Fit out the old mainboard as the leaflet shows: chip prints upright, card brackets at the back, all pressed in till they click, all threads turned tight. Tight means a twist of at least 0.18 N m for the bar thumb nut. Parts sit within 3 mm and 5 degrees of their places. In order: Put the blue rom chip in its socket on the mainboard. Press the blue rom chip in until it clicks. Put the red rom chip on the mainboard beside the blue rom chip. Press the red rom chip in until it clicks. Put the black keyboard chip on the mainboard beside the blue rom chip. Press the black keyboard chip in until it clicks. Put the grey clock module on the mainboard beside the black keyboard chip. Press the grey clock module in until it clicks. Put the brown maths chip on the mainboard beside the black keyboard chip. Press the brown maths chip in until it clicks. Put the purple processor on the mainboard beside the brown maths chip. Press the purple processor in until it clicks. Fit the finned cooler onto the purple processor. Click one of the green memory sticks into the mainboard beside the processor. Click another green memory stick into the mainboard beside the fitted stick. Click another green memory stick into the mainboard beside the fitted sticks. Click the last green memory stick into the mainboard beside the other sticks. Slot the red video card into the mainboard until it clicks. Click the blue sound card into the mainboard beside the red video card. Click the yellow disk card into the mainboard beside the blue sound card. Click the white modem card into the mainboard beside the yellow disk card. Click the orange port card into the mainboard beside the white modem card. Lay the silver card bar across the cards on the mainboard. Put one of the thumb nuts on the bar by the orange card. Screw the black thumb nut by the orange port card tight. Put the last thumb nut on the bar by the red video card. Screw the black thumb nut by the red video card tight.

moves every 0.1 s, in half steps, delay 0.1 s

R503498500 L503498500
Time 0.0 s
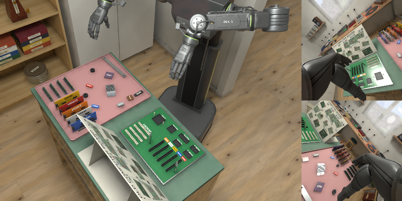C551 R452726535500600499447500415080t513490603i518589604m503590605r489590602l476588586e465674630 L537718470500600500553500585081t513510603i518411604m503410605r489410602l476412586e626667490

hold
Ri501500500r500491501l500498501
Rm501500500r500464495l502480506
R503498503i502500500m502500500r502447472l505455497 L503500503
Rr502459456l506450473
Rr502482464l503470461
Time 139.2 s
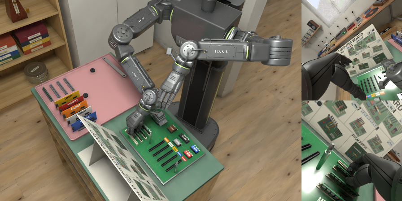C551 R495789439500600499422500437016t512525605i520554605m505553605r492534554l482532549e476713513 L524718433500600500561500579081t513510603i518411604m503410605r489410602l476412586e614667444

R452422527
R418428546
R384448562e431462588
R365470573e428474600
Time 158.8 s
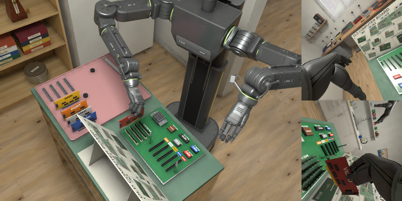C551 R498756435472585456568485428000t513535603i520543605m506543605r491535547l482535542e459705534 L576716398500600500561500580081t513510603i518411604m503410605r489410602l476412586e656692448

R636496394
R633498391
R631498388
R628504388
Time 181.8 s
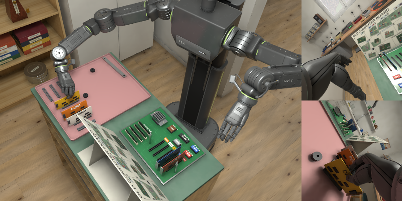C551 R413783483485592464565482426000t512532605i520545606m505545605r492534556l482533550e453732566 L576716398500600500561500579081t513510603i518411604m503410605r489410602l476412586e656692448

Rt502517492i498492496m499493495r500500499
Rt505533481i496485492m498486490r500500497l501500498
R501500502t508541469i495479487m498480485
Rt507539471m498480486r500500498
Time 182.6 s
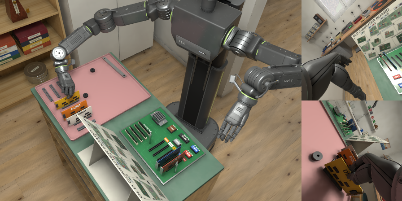C551 R413783483485592464565482426000t512536603i520543605m506544605r492534551l483533546e453732566 L576716398500600500561500579081t513510603i518411604m503410605r489410602l476412586e656692448

R501458502r500500498l500500498
R508442501
R519426494
R551420482m497479485r500501498l500501499
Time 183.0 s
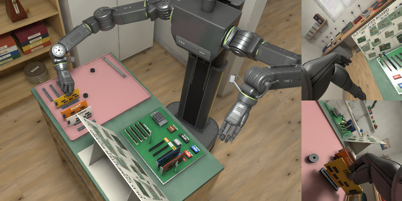C551 R413776483485592464565482426000t512536603i520543605m506544605r492534549l482533544e452729569 L576716398500600500561500579081t513510603i518411604m503410605r489410602l476412586e656692448

R586422467e493464535
R619438454
R638458445
R648474442
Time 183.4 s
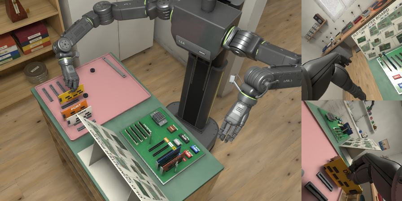C551 R425765478484592465565483426000t512536603i520543605m506544605r492534548l482534543e451724574 L576716398500600500561500579081t513510603i518411604m503410605r489410602l476412586e656692448

R653478440
R654482439e497488476
R654480436e497486460
R652480433e498484446
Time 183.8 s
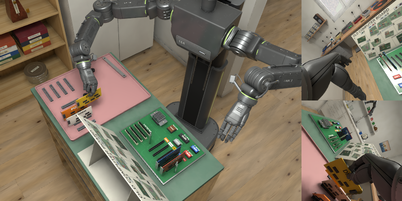C551 R448762468484592465565483426000t512536603i520543605m506544605r492534548l482534543e451722572 L576716398500600500561500579081t513510603i518411604m503410605r489410602l476412586e656692448

R652480431e500486431
R648480426499500498500t508538473r499501499l500501499e504488417
R645482423e509490407
R641480418e517492392
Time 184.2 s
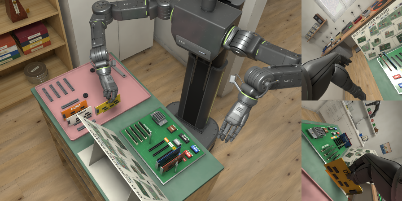C551 R471760457485592465565483426000t512536603i520543605m506544605r491535547l482534543e451720560 L576716398500600500561500580081t513510603i518411604m503410605r489410602l476412586e656692448

R639480415e526492381
R636478410e536496375
R632478405497500500500e547494371
R628478401e558494369
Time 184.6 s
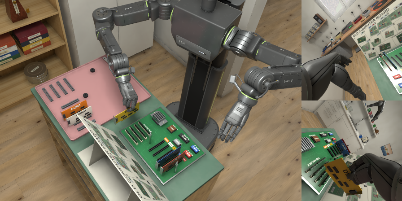C551 R493757443485593465565483426000t513536603i520543605m506544605r491535547l482535543e456719542 L576716398500600500561500580081t513510603i518411604m503410605r489410602l476412586e656692448

R624480399e569492370
R623480397
R622484396
R617504400
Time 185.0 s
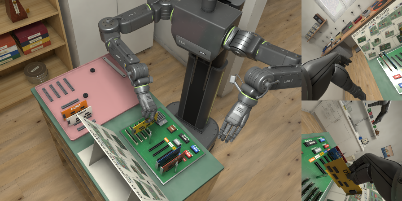C551 R512754427485592465565482426000t513536603i520543605m506544605r491535547l482535543e467718522 L576716398500600500561500580081t513510603i518411604m503410605r489410602l476412586e656692448

R605534410497502500500
R576578436
R545612463e558560463
R519616486
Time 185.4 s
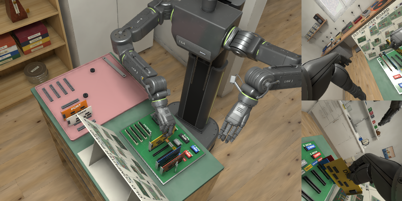C551 R528760414485592465564482425000t513536603i520543605m506544605r491535547l482535543e481723510 L577716397500600500561500580081t513510603i518411604m503410605r489410602l476412586e656692448

R506602498
R500568503
hold
hold
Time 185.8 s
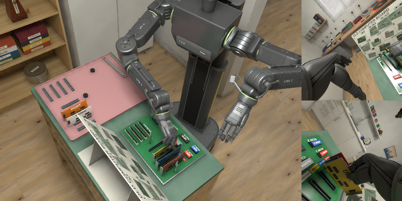C551 R530775412485592464564481425000t513536603i520543605m506544605r491535547l482535543e483730509 L576716398500600500561500579081t513510603i518411604m503410605r489410602l476412586e656692448

R500504503
hold
hold
hold
